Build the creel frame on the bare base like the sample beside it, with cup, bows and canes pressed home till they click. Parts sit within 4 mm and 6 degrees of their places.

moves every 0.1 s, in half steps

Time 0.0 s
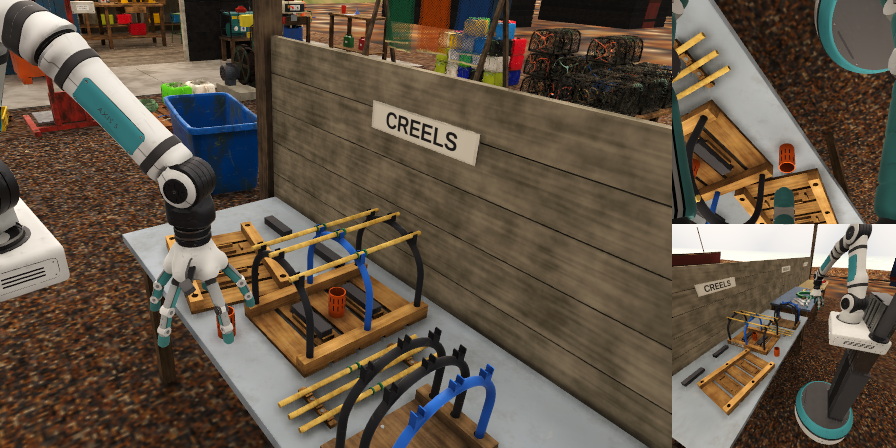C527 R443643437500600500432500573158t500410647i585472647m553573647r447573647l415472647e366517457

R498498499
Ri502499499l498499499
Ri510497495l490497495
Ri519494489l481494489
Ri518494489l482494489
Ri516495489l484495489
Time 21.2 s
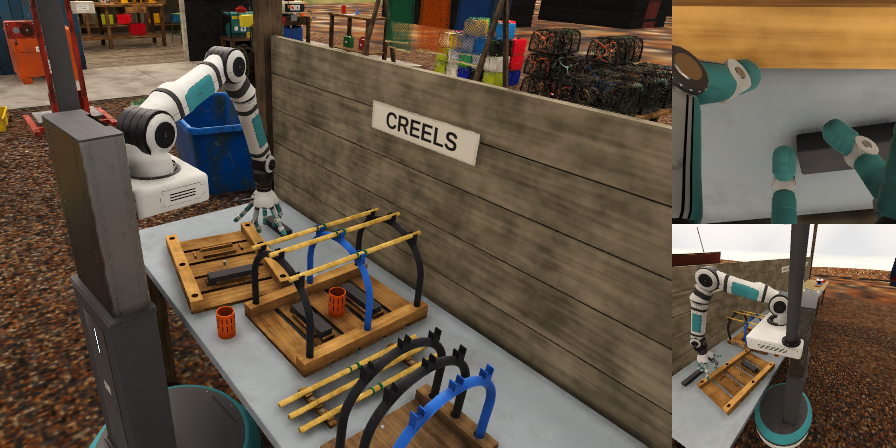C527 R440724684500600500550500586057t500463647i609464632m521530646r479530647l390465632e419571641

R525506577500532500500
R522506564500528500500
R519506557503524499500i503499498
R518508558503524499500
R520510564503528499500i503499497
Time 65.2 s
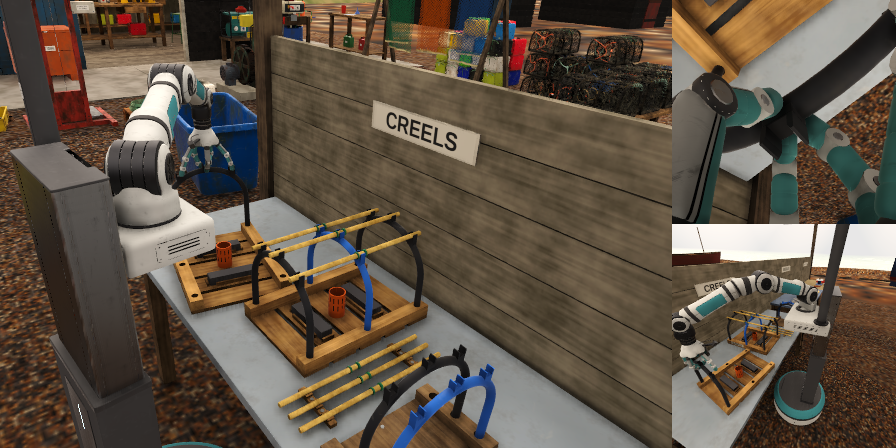C527 R387667682499600500457499590014t500485645i589471645m508513645r491512645l411471645e395573584

R500516496t500533473m491470478r509470477
R500516496
R500520496
R500524496
R500524496
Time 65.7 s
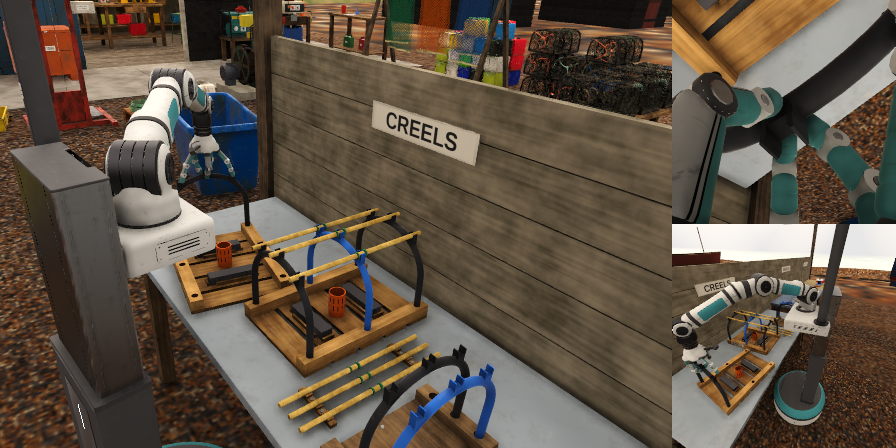C527 R387674682499600500457499590014t500485645i589471645m508512645r491512645l411471645e395576585

R500520496
R501528494
R501534494t500534471m482474475r518474476
R501534494
R501530494
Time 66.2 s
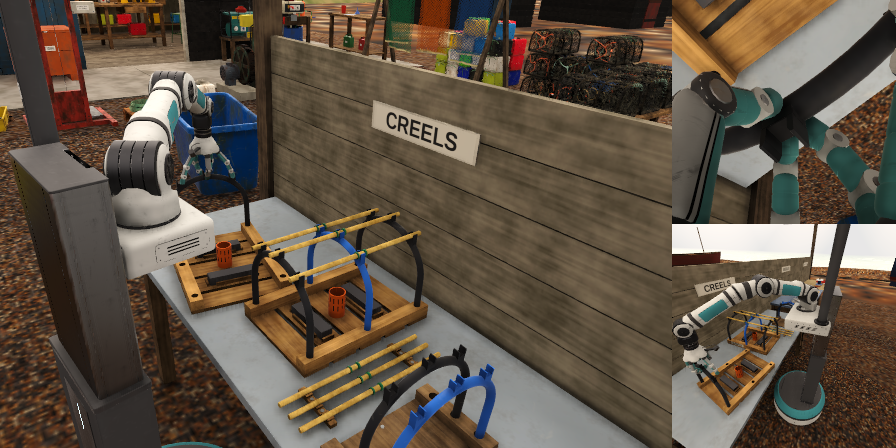C527 R387675682499600501457498590014t500485644i589471645m507513644r493513644l411471645e394578585

R500516496
R500500496
R500492496
R500488496
R500486496
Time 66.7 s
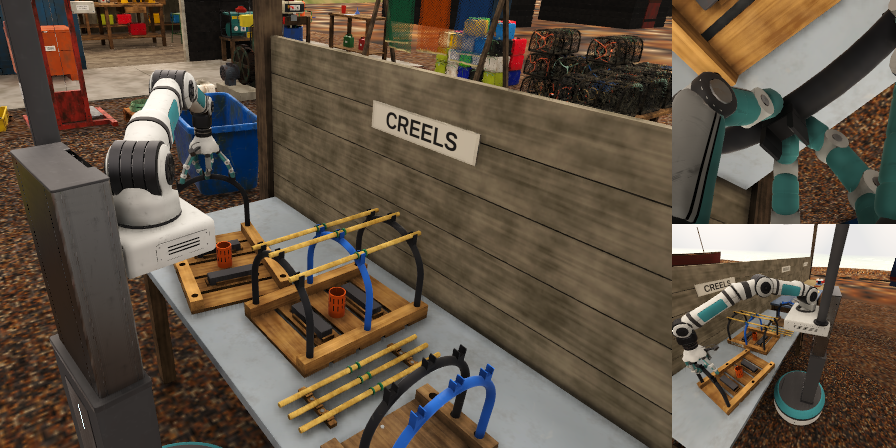C527 R387674682499600500457499590014t500485644i589471645m507513644r493513645l411471645e395577585

hold
hold
R500488496
hold
hold
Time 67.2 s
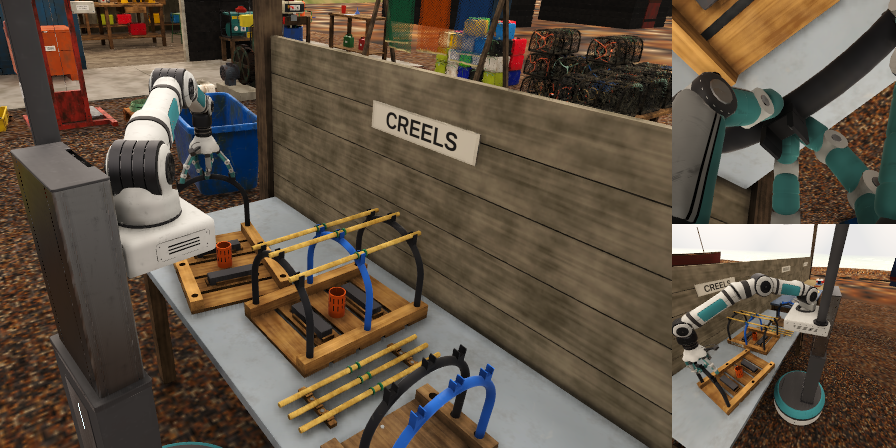C527 R387674682499600500457499590013t500485644i589471645m506513644r493513645l411471645e395576585

R500492496t500519488m491485490r509486490
R500494496t500500499m500499500r500499500
Rt500499500m500501500r500501500
Rm500501500r499501500
Rt500500499m501501499
Rt500499500i502500499m501501500r499501500l498500499
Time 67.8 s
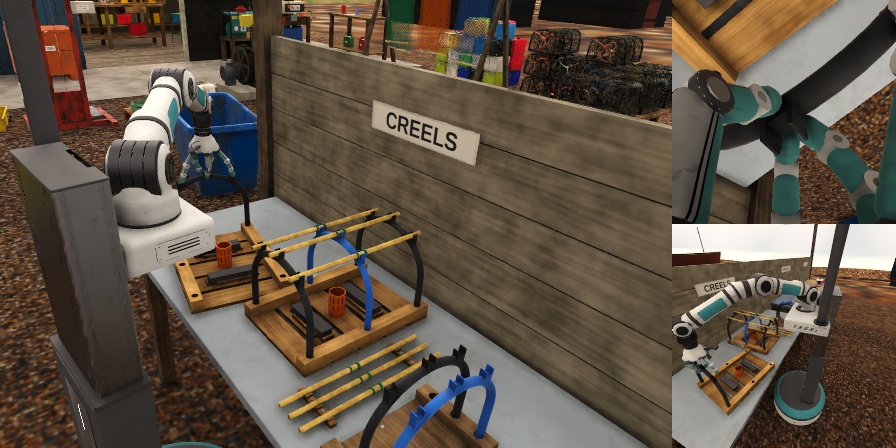C527 R387673682499600501457499590017t500483645i589471645m507514645r492514645l411471645e395576585

Rt500494500i504499498m504504500r496505500l496499498
R500500496t500491501i513496492m505505501r494506501l486496493
R500500496t500494501i513496492m506505501l486495492
R500500496t500497501i513496491r496503501l485495490
R500500496t500499501i511496492m503502501r498501501l489496491
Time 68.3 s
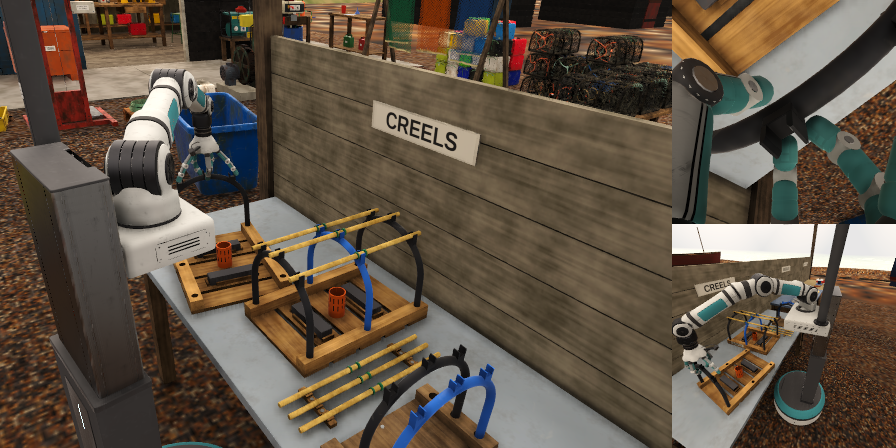C527 R387674682499600500457499590033t500475645i603467637m513520646r486520646l396466637e395576585

Ri509497493l492497493
Rt500500501i506498495l495498496
Ri503499497
Rl499500499
hold
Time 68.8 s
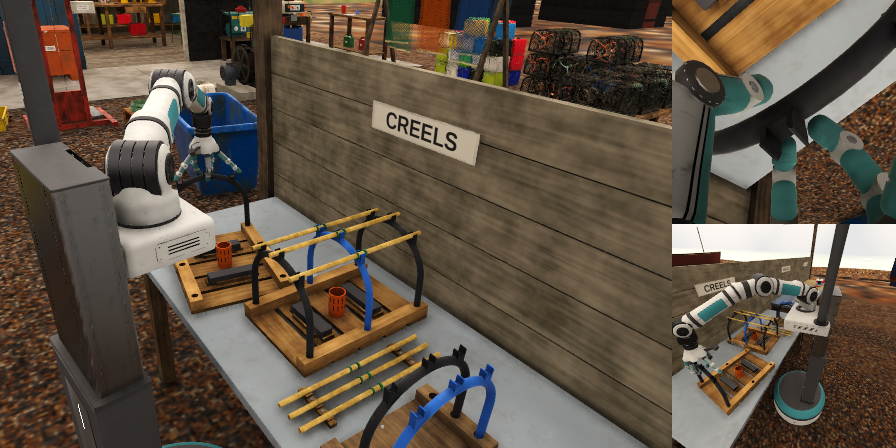C527 R387674682499600500457499590034t500475647i612464630m515521646r485520647l387463629e395576585

R502482496
R502452496l496499497
R503436493l496499496
R506440487l497499497
R516458474
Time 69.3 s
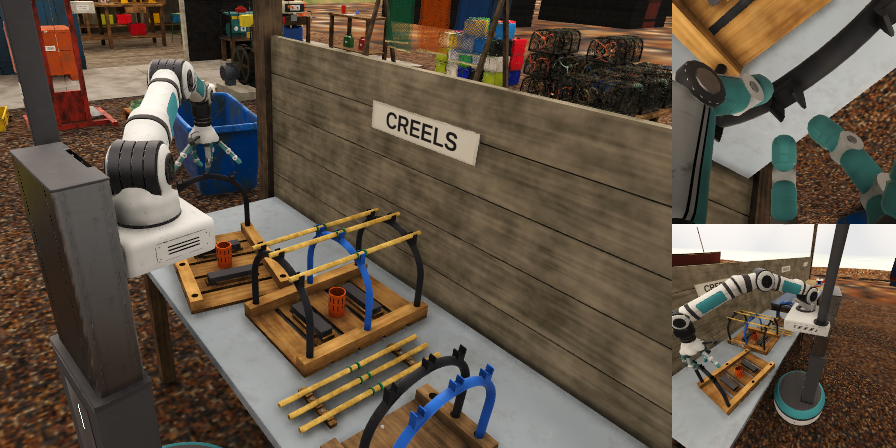C527 R388663681499600501457499590034t500475647i612464629m515521646r485520647l387463629e395569583

R527478455
R540490435500498500500
R554494417
R565496404500498500500
R569498393500498500500
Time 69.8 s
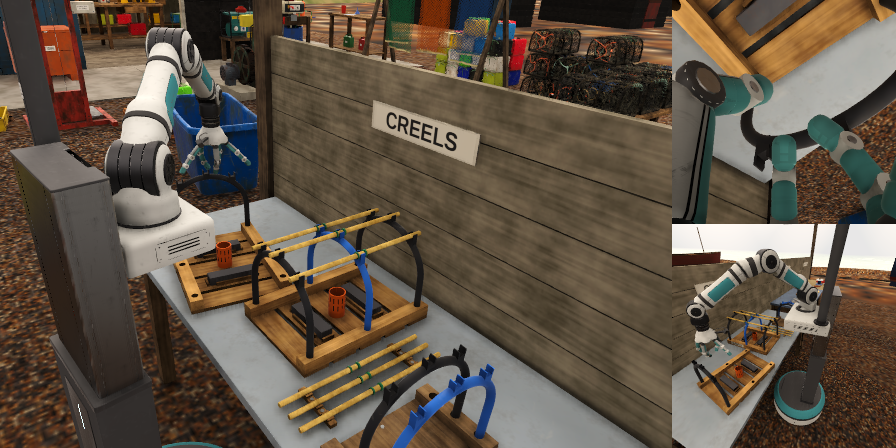C527 R400660662498600501455498590034t500475647i612464629m515521646r485520647l387463629e401548572

R573498386500498500500
R573498384500498500500
R573498384500498500500
R575498385498496499500
R575498385
